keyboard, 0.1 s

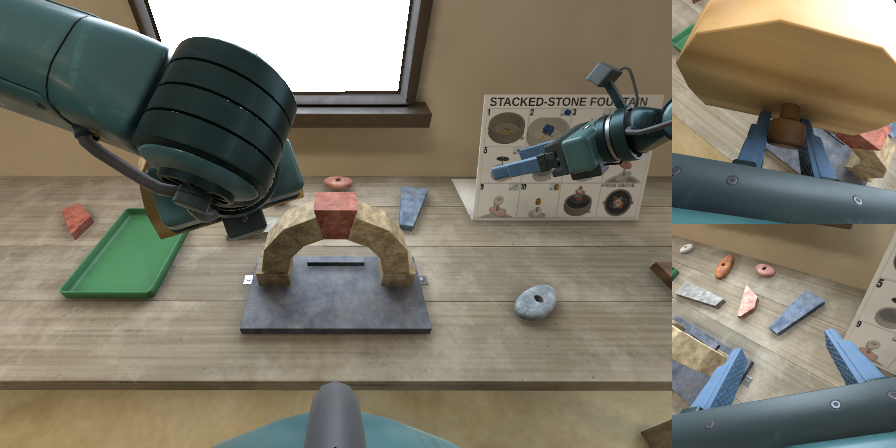R 306 265 451, -49 64 60, 77 0 64, 84. L -117 217 271, -29 73 61, 90 -1 44, 29. Base. Head 0 42. Camera 510, 0 67 74, 100 0 0

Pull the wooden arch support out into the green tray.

L> a20 w11 q3 x28
